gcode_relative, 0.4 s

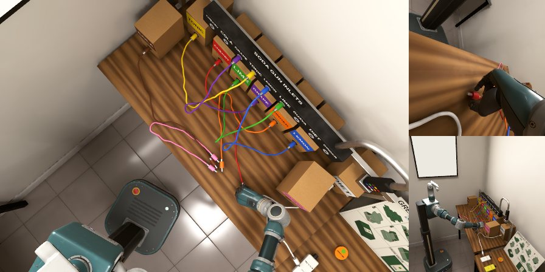R 469 -380 19, 38 17 -91, -41 91 0, 16, tips 16 25 124, 15 68 126, 7 45 68, -10 42 59, -22 41 54. Base. Camera 485 -163 1338, 8 3 -100, 48 -87 1

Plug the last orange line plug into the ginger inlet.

G91 G1 X-0.1 Y1.1 Z7.6 A0.0 B0.0 C-0.3 S14.4
M100 (index) -0.2 -1.0 0.4
M100 (middle) -1.0 0.6 3.9
M100 (ring) 0.1 -1.1 4.7
M100 (little) 0.0 -0.6 2.9
